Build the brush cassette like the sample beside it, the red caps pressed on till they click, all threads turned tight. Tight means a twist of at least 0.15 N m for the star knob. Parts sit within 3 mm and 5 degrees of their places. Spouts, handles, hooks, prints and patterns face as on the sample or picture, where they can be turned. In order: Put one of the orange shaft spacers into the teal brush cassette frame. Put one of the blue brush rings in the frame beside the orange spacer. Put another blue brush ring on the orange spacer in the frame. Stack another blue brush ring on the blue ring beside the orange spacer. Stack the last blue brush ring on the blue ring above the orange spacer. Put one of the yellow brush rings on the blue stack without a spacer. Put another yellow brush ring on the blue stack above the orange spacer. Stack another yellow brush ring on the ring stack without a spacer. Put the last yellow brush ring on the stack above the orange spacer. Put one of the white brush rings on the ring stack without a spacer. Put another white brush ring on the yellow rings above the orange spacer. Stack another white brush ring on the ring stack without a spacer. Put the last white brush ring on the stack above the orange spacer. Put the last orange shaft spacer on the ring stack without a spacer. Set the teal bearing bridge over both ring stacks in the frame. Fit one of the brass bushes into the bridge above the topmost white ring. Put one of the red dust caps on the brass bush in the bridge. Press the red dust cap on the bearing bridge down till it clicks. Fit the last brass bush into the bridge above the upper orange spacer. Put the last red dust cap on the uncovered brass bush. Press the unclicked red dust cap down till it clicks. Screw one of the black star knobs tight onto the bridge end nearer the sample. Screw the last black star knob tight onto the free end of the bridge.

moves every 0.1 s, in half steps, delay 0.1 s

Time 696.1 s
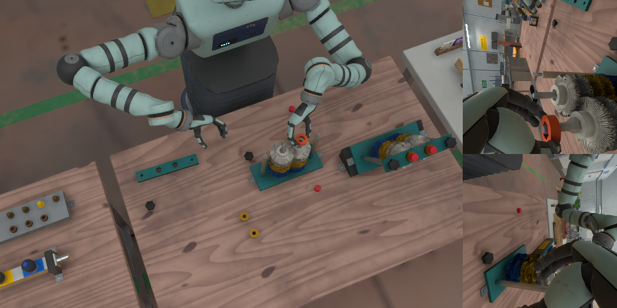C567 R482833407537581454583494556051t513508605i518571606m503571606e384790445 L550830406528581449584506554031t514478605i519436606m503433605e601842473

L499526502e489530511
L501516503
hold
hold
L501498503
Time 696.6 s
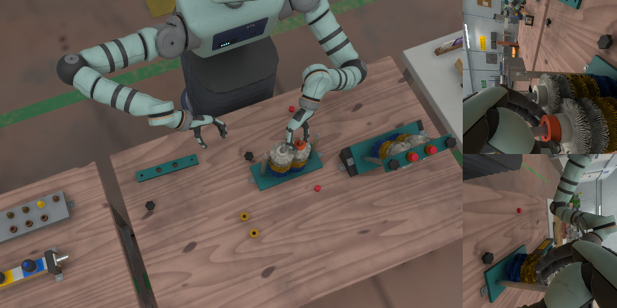C567 R482833407537581454583494556051t513508605i518571606m503571606e384790445 L550838406528581448584506554030t514478604i519435606m503433605e600848476

hold
R499496504500502500500 Lt500499500i499509499
R496496500500506500500 L501496503t500499500i500503500
R492496499501510503500 L503492503t500500499i500499500m500499500
R484498496503520503500 L503488503t500500499i500498500m500498500
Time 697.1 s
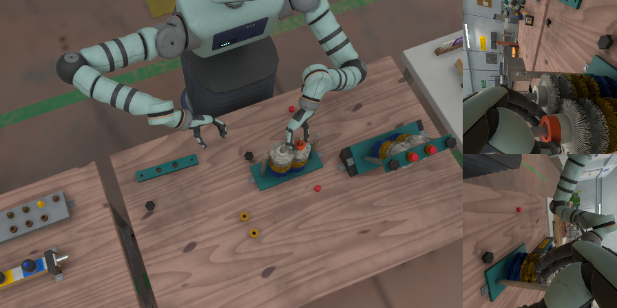C567 R482833407536581454584494554051t513508605i518571606m503571606e384790446 L550838406528581449584506554032t513479605i518435606m503433605e600848476

R475498492505528504500 L500484504t500501500i500498500m500497500
R469498490507532505500 L494480515t500502500i500498500m500497500
R466498487509536504500 L487478529t500507500i500495499m500494500
R465498486509536504500 L478476545t500512500m500493500
R465498486509536504500 L478474556i499497499m500496500
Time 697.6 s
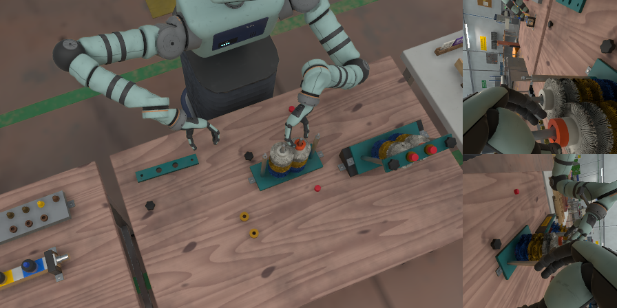C567 R475834404520585451595494530051t513508605i518571606m503571606e383782453 L548834409528581448584506554039t513482604i519431606m503429605e601845475

R465496486509536504500 L509486555500498500500i499500500m500501500e524492516
R463496485509536504500 L548498549m500503500e537510542
R463496485508536501500 L578506541t499501500m500503500e547518566
R463496484508536501500 L595506537502498501500e549520579
R462498483511536500500 L603504527e542518581
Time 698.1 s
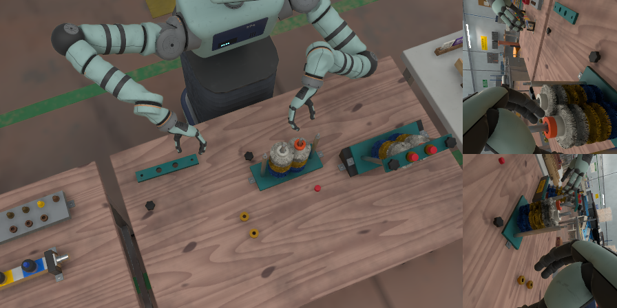C567 R464834399502590456600495495051t513508605i518571606m503571606e384774460 L555832422528581448583506555051t513492604i518429605m503428605e609844483

R460500482511536500500 L607500518501500498500e534516573
R458504481511536500500 L601500509e525516563
R460510480510536497500 L592502506e515514549
R466522482510536497500 L568502503500502500500
R475532486512536496500e523484479 L542502501
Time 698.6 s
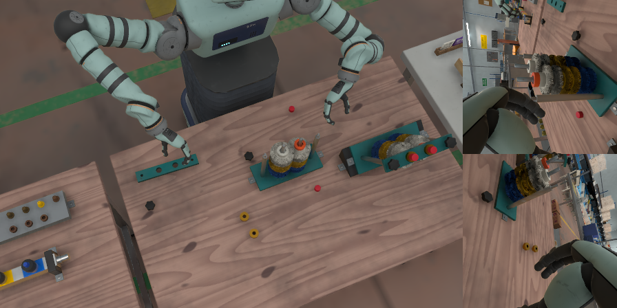C567 R453836394490594467592496461051t513508605i518571606m503571606e388767464 L582833426528581449583506555051t512492604i518429605m503428605e618849502

R493540491510534495500e518498466 L521500502
R507548498510534495500e507518455
R513550505512536492500e487548452
R510550508510536491500
R499550513508536490500
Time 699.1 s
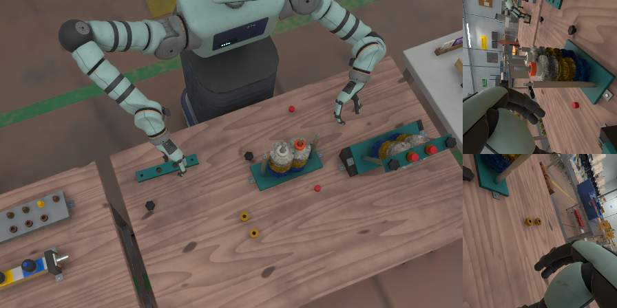C567 R452849392485597483574499433051t513508605i518571606m503571606e391769455 L588834426527581448584506554051t512492604i518429605m503428605e618849505

R490552520509536488500
R477550525510536487500
R467546530510534487500
R461540534509532488500
R460534532507530488500
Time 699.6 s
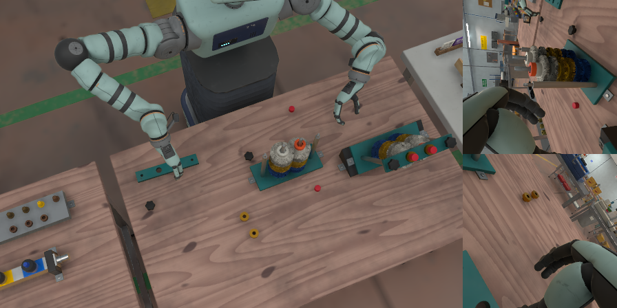C567 R448864397493600495547499412051t513508605i518571606m503571606e386780451 L588833426528581448584506554051t512492604i518429605m503428605e618849505

R469526524504522491500
R481518516502512494500
R490508509503506497500
hold
hold
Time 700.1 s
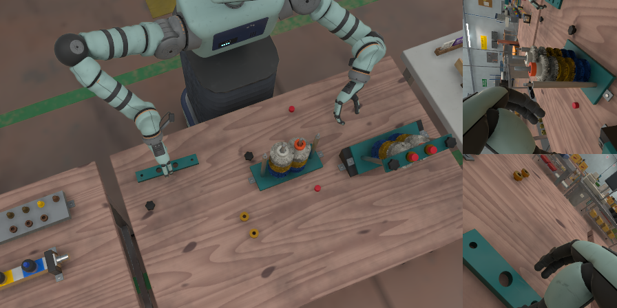C567 R441871402500600500532500405051t513508605i518571606m503571606e386778453 L588833426528581448584506554051t512492604i518429605m503428605e618850505

hold
hold
R497496501
R496496500 L497496501
hold
hold
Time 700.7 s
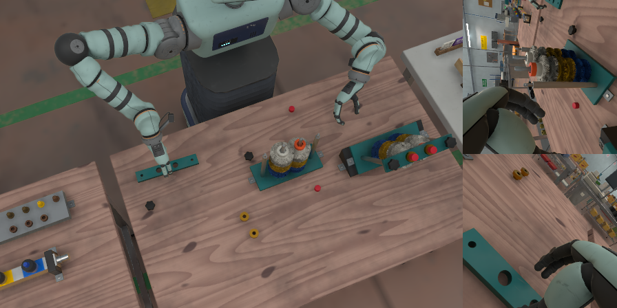C567 R441871402500600501531501405051t513508605i518571606m503571606e386777453 L587833426528581449584506554051t512492604i518429605m503428605e618849504

L501498503
hold
R499504502
R501518503498500499500
R501526503
R499530504
R499522504500502500500
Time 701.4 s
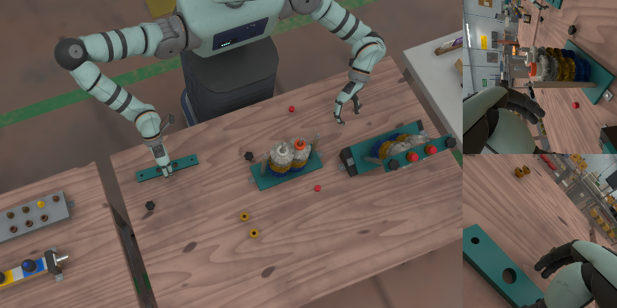C567 R441875402500600500531500405051t513508605i518571606m503571606e384782452 L588834426528581448584506554051t512492604i518429605m503428605e618849504

hold
R499498502
hold
hold
Rt501510500i499487500m500488500
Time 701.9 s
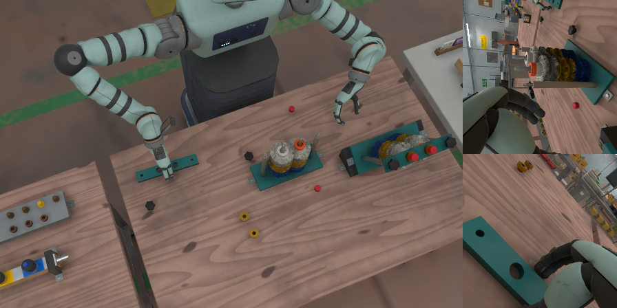C567 R441878402500600500531500405051t513508605i518571606m503571606e382787451 L588833426528581448584506554051t512492604i518429605m503428605e618849504

Rt501515500i499486500
Rm500489499
Rt501510499i500490498m500493499
Rt502516497i500488497m500491498
Rt502522495m500489497
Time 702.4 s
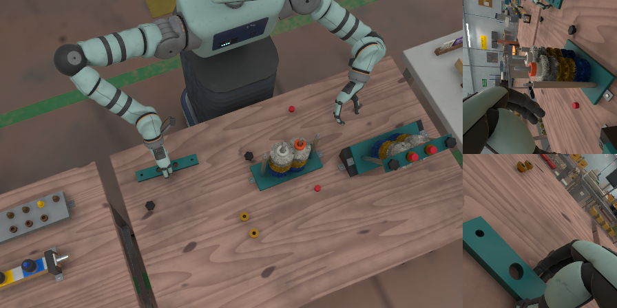C567 R441878402500600500531500405033t514515606i518560606m503561606e382787451 L588834426528581448584506554051t512492604i518429605m503428605e618849504

Rt502525494m501489496
Rt502528493m501488495
Rt501531492
Rt501533490m500487494
hold
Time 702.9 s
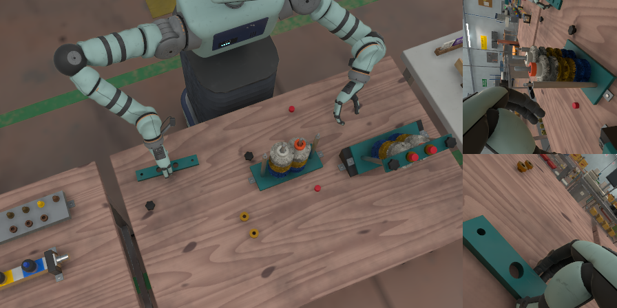C567 R441878402500600500531500405031t515517606i518561606m504561606e382787451 L588833426528581448584506554051t512492604i518429605m503428605e618849504

hold
R504484501
R511470500498498499500
R537458497498492499500
R567450494500488500500
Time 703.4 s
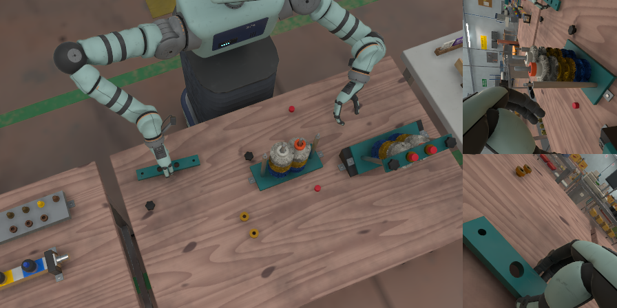C567 R443874402500600500532500405031t515518606i518562606m503561605e383785451 L587833426528581449584506554051t512492604i518429605m503428605e618849504

R583448491500486500500
R592448491500486500500
R597444495500488500500
R596440501500488500500
R594436507500490500500
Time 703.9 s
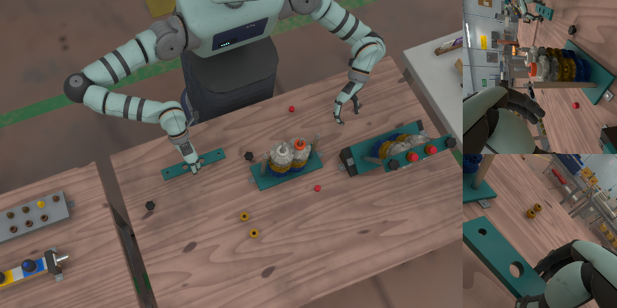C567 R467860399500600500543500410031t515518606i518562606m503561605e383809441 L587833426528581449584506554051t512492604i518429605m503428605e618849504

R592434512498492499500
R589432515498494499500
R586428516
R583426519
R582426521
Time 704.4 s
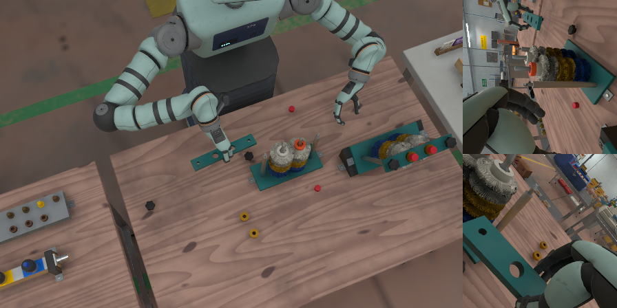C567 R492843403500600500548500412031t515518606i518562606m503561605e405815420 L588834426528581449584506555051t512492604i518429605m503428605e618849504

R583426524
R583426524
R584428520498504499500
R589434515499506497500e606452486
R594448507501508498500
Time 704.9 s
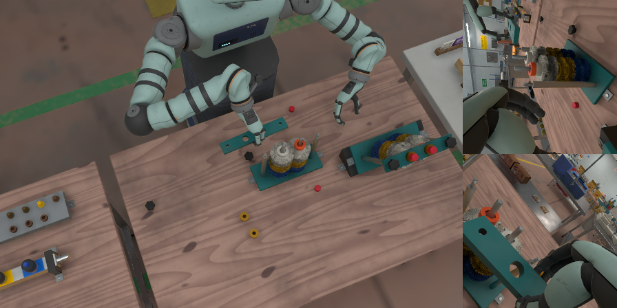C567 R516824408499600500546500411031t515518606i518562606m503561605e433800409 L588834426528581449584506555051t512492604i518429605m503428605e618849505

R597464495501510498500
R589490481499510497500
R574512469499510497500
R550520472499508497500
R525518484
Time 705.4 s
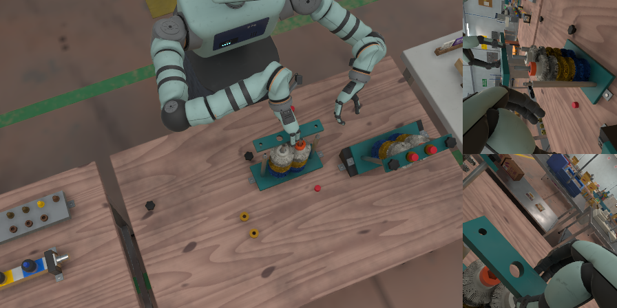C567 R540821404499600501538501407031t515518606i518562606m503561605e459794409 L588834426528581449584506555051t512492604i518429605m503428605e618849505

R507510492499502497500e513524499
hold
R497496501498500499500
hold
R497496501
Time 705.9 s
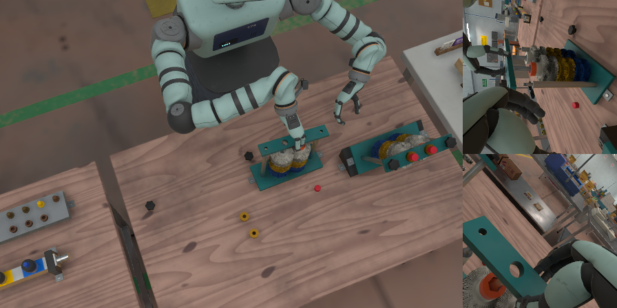C567 R542824402499600500536500407031t515518606i518562606m503561605e463798409 L588834426528581448584506554051t512492604i518429605m503428605e618849505

R496498500501498498500
R495500502501496496500
R493504502501494496500
R493508502501494496500
R497512503
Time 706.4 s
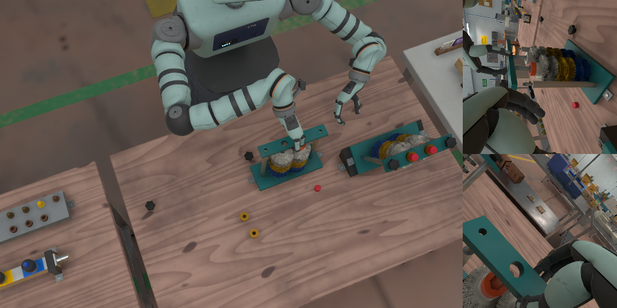C567 R542825402502600501540500408031t515518606i518562606m503561605e461800409 L588834426527581448584506554051t512492604i518429605m503428605e618849505

R497512503
R497506501
hold
hold
hold
